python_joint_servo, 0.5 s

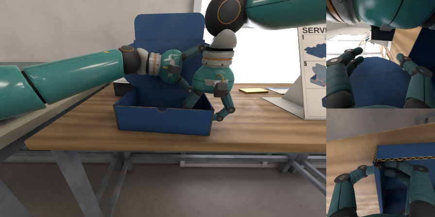R joints 91 53 -73 106 77 -83 -9, 481 -120 20, 6 0 -100, 13 99 0, 10, tips 0 -13 127, 12 14 131, -12 14 130. L joints 70 23 -36 72 -67 48 111, 564 -143 135, 3 -99 -14, -1 14 -99, 76, tips 0 45 146, 12 -48 146, -12 -48 146. Torso joints 417. Base. Head -1 26. Camera 192 -1 199, 90 -1 -44, -2 -100 0
right.servo_j([1.588, 0.933, -1.270, 1.856, 1.348, -1.449, -0.164])
right.gripper.move(0.010)
right.move_thumb(0.000, -0.013, 0.127)
right.move_index(0.012, 0.014, 0.131)
right.move_middle(-0.012, 0.014, 0.130)
left.servo_j([1.221, 0.397, -0.621, 1.264, -1.163, 0.838, 1.941])
left.gripper.move(0.076)
left.move_thumb(0.000, 0.045, 0.146)
left.move_index(0.012, -0.048, 0.146)
left.move_middle(-0.012, -0.048, 0.146)
torso.move(0.417)
base.move(0.000, 0.000, 0.000)
head.move(-0.017, 0.452)

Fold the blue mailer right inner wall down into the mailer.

right.servo_j([1.588, 0.933, -1.270, 1.854, 1.348, -1.447, -0.166])
right.gripper.move(0.000)
right.move_thumb(0.000, -0.003, 0.123)
right.move_index(0.012, 0.001, 0.123)
right.move_middle(-0.012, 0.003, 0.123)
left.servo_j([1.216, 0.390, -0.621, 1.250, -1.161, 0.842, 1.925])
left.gripper.move(0.085)
left.move_thumb(0.000, 0.054, 0.145)
left.move_index(0.012, -0.048, 0.147)
left.move_middle(-0.012, -0.048, 0.147)
